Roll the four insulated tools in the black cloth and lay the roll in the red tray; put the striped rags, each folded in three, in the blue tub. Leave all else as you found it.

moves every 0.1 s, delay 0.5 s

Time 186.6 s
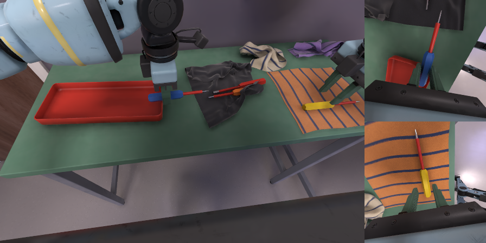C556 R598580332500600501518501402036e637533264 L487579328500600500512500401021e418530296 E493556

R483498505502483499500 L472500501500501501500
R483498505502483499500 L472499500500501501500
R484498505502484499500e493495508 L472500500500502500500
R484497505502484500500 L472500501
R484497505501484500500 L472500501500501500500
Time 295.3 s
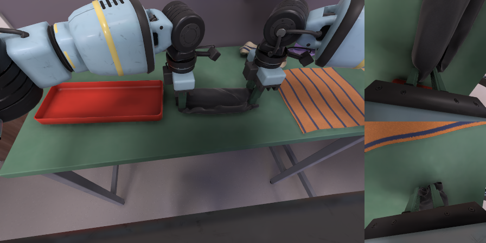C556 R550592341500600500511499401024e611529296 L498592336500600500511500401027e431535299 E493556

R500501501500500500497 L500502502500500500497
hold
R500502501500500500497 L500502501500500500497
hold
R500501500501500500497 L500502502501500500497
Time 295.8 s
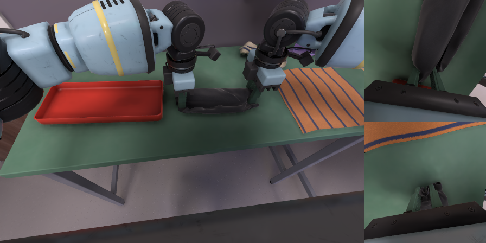C556 R550592341500600500512500401022e611529296 L498592336500600500511500401025e431535299 E493556

hold
R500502501500501500497 L499502501501500500497
hold
R500502501500500500497 L500502502500500500497
hold
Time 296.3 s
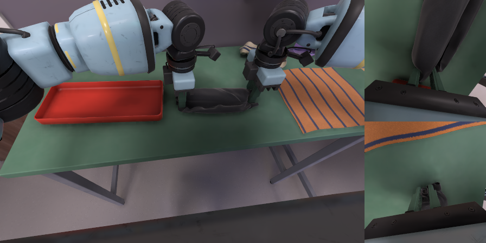C556 R550592341500600500512500401016e611529296 L498592336500600499511499401023e431535299 E493556

R500502501500500500497 L500502501500500500497
hold
L500502501501500500497
hold
R500502501500500500497 L500502502500500500497
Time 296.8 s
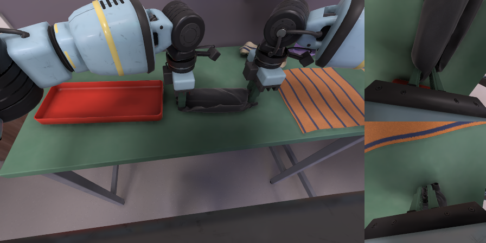C556 R550592341500600500511500401012e611529295 L498592336500600500511500401021e431535299 E493556

hold
L500502501500501500497
hold
L500502501501500500497
hold
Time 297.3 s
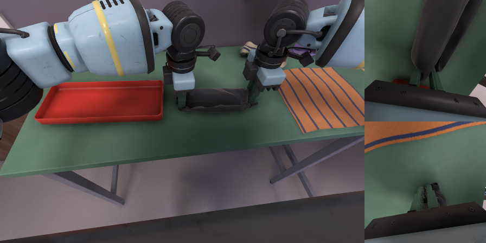C556 R550592341500600500511500401009e611529296 L498592336500600500512500401019e431535299 E493556

L500502502500500500497
hold
L500502501500500500497
hold
R500502501501500500497 L500502501501500499493
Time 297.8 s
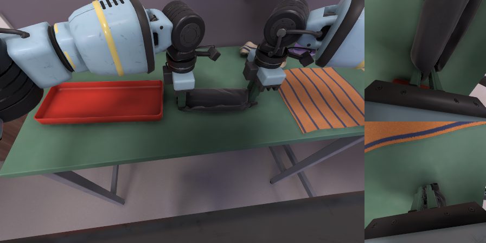C556 R550592341500600499511499401009e611529295 L498592336500600500511500401018e431535299 E493556

R500501501501500500504
R499501501500500500504 L500501502500501500495
R499501501
R499500501 L501500501
hold
L501500501501500500496
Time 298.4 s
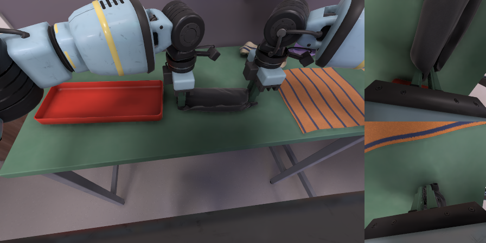C556 R550592341500600500511500401008e611529295 L498592336500600500512500401014e431535299 E493556

R499499501 L501499501
R499497501 L501498500500500499504
R499496500 L501496500
R499494500 L501494500500500500504
R499493500 L502493500
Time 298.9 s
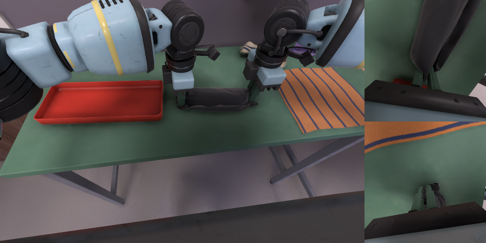C556 R550592341500600500511500401008e611529295 L498592336500600500511500401012e431535299 E493556

R499493500 L502492499500500500504
R499493500e500494500 L501492499
R499492500e500493498 L501492500
hold
L502497500
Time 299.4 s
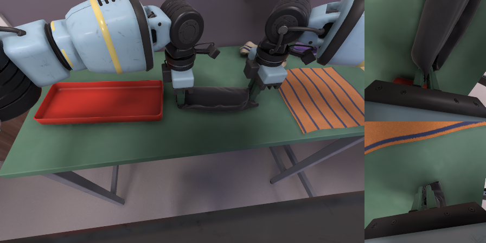C556 R550591341500600500511500401007e611529295 L497591337500600500511500401008e431534298 E493556

R499499500
hold
hold
R499496500 L501496500
R499492500 L501492500500500499500
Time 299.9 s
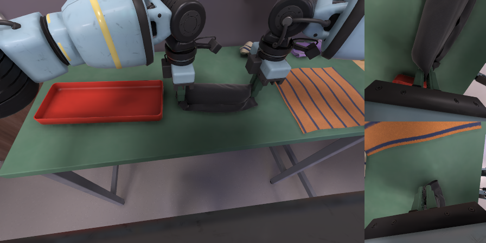C556 R550587341500600500511500401007e611526295 L497587337499600500511500401008e431533298 E493556

R498486500 L500485499
R498481500 L500481499e499487499
R497478500 L499478500
R496478500 L498478500
R492480500 L494479500
R488483500 L489483501
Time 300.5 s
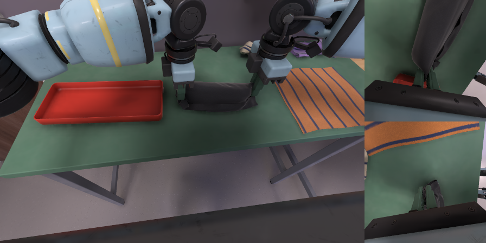C556 R550586341500600500511500401007e611526295 L497586337500600500511500401008e431532298 E493556

R483488501501500500500 L484488502501501499500
R480492501 L481492501501501500500
R478496501501501501500 L480496501501500500500
R478498501501501501500 L479498501501500500500
R478500501e484495508 L479499502e481497496
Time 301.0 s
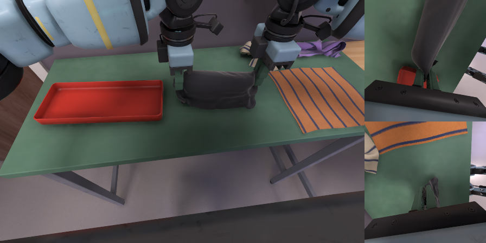C556 R548575341500600500511500401007e610522295 L496575337500600500511500401008e429526298 E493556

R478500501501500500500 L479499502501501500500
R479499501 L479499501
R479500500501500500500 L479499501
R478500501501501501500 L479499502501500500500
R478500501501501501500 L479500501
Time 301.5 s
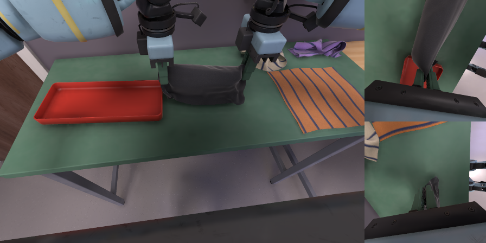C556 R538572342500600501510501401007e603520299 L486572337500600502511502401008e420525296 E493556

R479499501 L479500501501501500500
R479499501502500500500 L479499501
R478499501 L479499502
R478500501 L479499502501500500500e483499492
R478500501501501501500 L479499502e484497492
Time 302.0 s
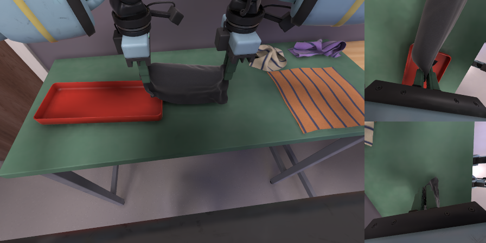C556 R526572342500600503510503400007e594518303 L474572339499600503510503401008e411524294 E493556

R479499500 L479499501501500500500e484497492
R479499501 L479500501501501500500
R478499501501500500500 L478500501
R478500501 L478500502
R479500501501501500500e480496502 L479499502501500500500
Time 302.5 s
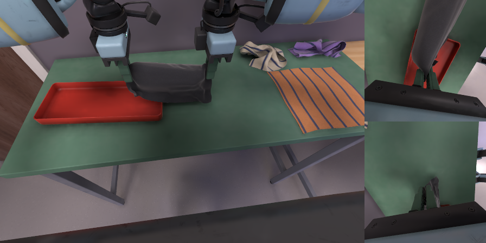C556 R515572343500600504509504401007e584518307 L462572340499600505509505401008e402525290 E493556

R479499501501501500500 L479499501
R479499501502500501500 L479499501501500500500
R478499501 L479499501501501500500
R479499501501501500500 L479499501
R479499501501501500500 L478500501
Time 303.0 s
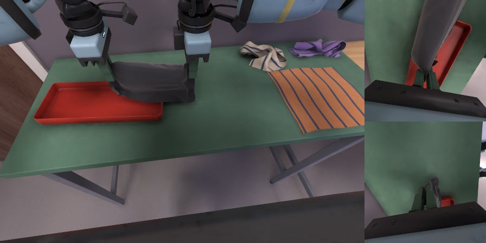C556 R503571343500600506508506401007e574518309 L451572341499600506508506401008e394525286 E493556

R478500501 L478500502501500500500
R478500501501500501500 L479499502
R479500501502500501500 L479499501501501500500e489497491
R479500501 L479500501501501500500
R479500501501501500500 L479500502
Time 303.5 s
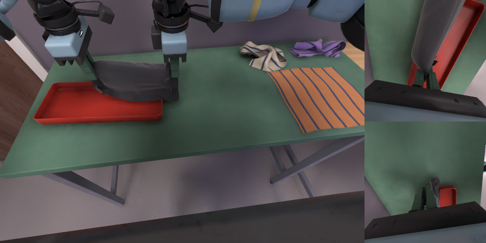C556 R491571344499600508507508401007e563517310 L439571342499600508507508401008e387526282 E493556

R479501503502501500500 L479501503502500500500
R479502504 L479502504
R480503505502500501500 L480503505502500500500
R482503505503500501500 L482503506502500501500
R486502505 L486503505502501501500
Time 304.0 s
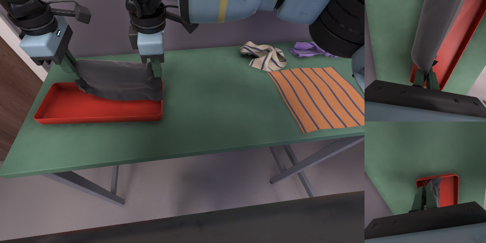C556 R480571345499600510507510401007e552517310 L428571343499600510506510401008e381526277 E493556

R491501503 L491502503
R495501501501500500500 L496500502
L499499501
hold
hold
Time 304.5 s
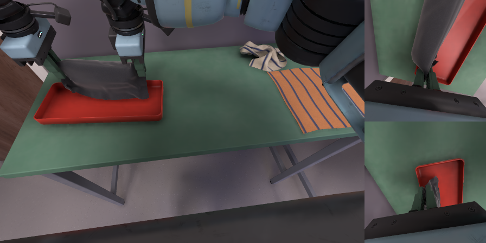C556 R469573347498599513506513401007e540519308 L417573345498599513506513401008e377528274 E493556

R500499502 L500500502501500500500
R500500504 L500500504
R499500507502500500500 L499500506502500500500
R499500509503500500500 L499500509503500500500
R498500510503500501500 L499500510503500500500
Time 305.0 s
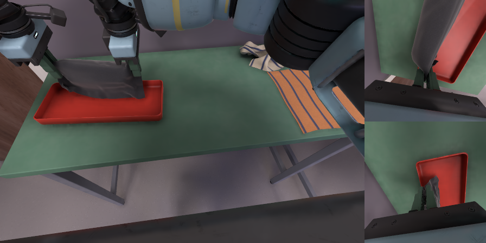C556 R466573348498599514506514401007e537520307 L414573346498599514505514401008e376528273 E493556

R499500511503500501500 L499501511503500500500
R499501511503500500500 L499502511503500500500
R499503510503500500500 L499503509
R499506505 L499506504501500500500
R500508499500500500500 L500508499
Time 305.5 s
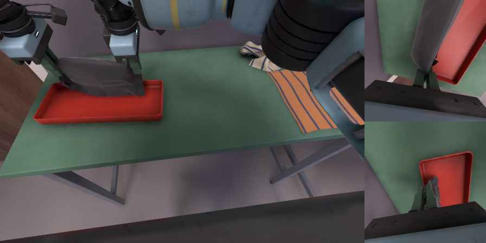C556 R466573350498599516506516402007e536520307 L414573349498599516505517402008e377528274 E493556

R500507494499500500500 L500507494499500500500e497499497
R501505491498500500500 L501504491498500500500
R501503489497500500500 L501502489498500499500
R501503489497500500500 L502503489497500499500
R501502489497501500500 L501503490497500500504
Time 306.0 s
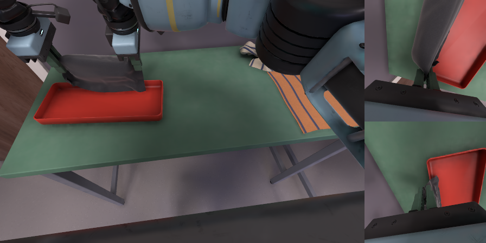C556 R466575355498598521506521402007e534521306 L413575354498598520505520402007e378530275 E493556

R501502490 L501502490498500500500
R501502492498500500500 L501501492498500499500
R500501495 L501501495
R500501498
L500500499
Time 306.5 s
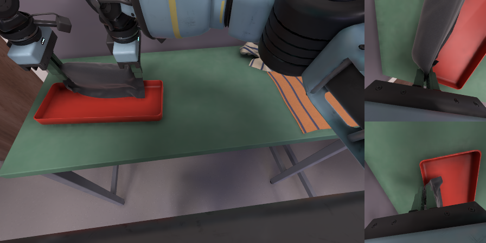C556 R466578351498599517506517402007e536522307 L414578349498599517505517402007e376530273 E493556

hold
R500499500
hold
hold
R500497501 L500497501
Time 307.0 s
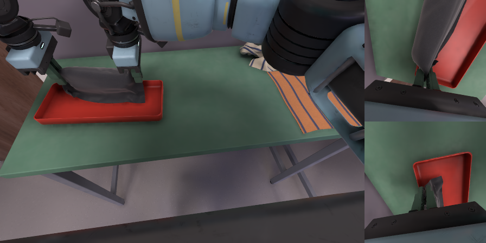C556 R466579347498599514505514401007e538522308 L414579346499599514505514401007e375530272 E493556

R500494501 L500494501501500500500
R500490502502500500500 L500489502502500500500
R500486502 L500486502502500500500
R500484503502500500500 L500484503502500501500
R499484503502500500500 L500484503502500501500
R499484504503500500500 L500484504503500500500
R499485504503500501500 L500485505503500500500
